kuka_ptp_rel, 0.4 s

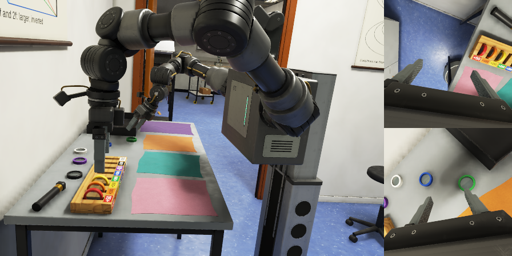R joints 117 62 -123 133 -73 -30 12, 485 -424 88, 51 -19 -84, -53 -84 -13, 72. L joints 129 32 -128 90 -75 33 141, 560 327 213, 0 0 -100, 0 -100 0, 110. Torso joints 688. Base. Camera 499 1008 464, -19 -95 -25, -98 18 9

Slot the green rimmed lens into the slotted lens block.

R: PTP_REL {A1 -8.06, A2 10.35, A3 0.09, A4 -2.71, A5 11.66, A6 -15.42, A7 -26.80}
L: PTP_REL {A1 -0.04, A2 -0.02, A3 -0.06, A4 -0.16, A5 0.01, A6 0.05, A7 -0.14}
